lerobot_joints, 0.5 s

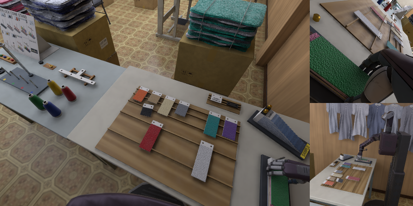R joints 40 77 -80 68 139 -61 -118, 330 -430 820, -1 0 -100, 16 99 0, 57, tips 13 3 105, 18 73 105, 3 73 105, -11 73 102, -24 69 92. Torso joints 726. Base. Head 15 54. Camera 120 15 1437, 56 16 -81, 26 -96 0
{"j1.pos": 40.2, "j2.pos": 76.9, "j3.pos": -80.4, "j4.pos": 67.9, "j5.pos": 139.0, "j6.pos": -60.6, "j7.pos": -118.0, "grip.pos": 71, "thumb_x.pos": 12.8, "thumb_y.pos": 3.1, "thumb_z.pos": 104.5, "index_x.pos": 17.6, "index_y.pos": 72.7, "index_z.pos": 105.4, "middle_x.pos": 3.1, "middle_y.pos": 72.8, "middle_z.pos": 105.2, "ring_x.pos": -10.8, "ring_y.pos": 72.6, "ring_z.pos": 102.5, "little_x.pos": -23.7, "little_y.pos": 69.0, "little_z.pos": 91.9, "t1.pos": 725.6, "forward.pos": 0.0, "left.pos": 0.0, "turn_left.pos": 0.0, "pan.pos": 15.2, "tilt.pos": 54.3}

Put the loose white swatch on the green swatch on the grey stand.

{"j1.pos": 42.0, "j2.pos": 81.5, "j3.pos": -79.7, "j4.pos": 84.7, "j5.pos": 132.8, "j6.pos": -53.6, "j7.pos": -105.6, "grip.pos": 96, "thumb_x.pos": 12.7, "thumb_y.pos": -5.4, "thumb_z.pos": 104.8, "index_x.pos": 17.6, "index_y.pos": 84.1, "index_z.pos": 105.4, "middle_x.pos": 3.1, "middle_y.pos": 84.4, "middle_z.pos": 105.2, "ring_x.pos": -10.8, "ring_y.pos": 84.3, "ring_z.pos": 102.5, "little_x.pos": -23.9, "little_y.pos": 84.1, "little_z.pos": 88.2, "t1.pos": 725.6, "forward.pos": -0.1, "left.pos": -0.2, "turn_left.pos": 0.0, "pan.pos": 15.2, "tilt.pos": 54.3}
